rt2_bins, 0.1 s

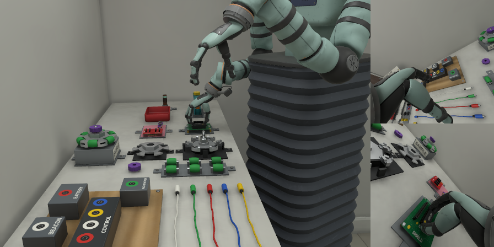R 291 -207 29, 0 0 -100, 88 -47 0, 33, tips 13 17 104, 18 62 105, 3 62 105. L 520 214 280, 0 0 -100, -100 0 0, 81, tips 13 10 103, 18 -89 104, 3 -90 105. Base. Camera 955 832 409, -48 -83 -29, -86 51 -3

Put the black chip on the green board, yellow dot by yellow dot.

0 128 128 128 128 128 128 199 128 126 128 128 129 128 128 128 128 128 128 128 128 128 128 0 128 128 128 128 128 128 128 128 128 128 128 128
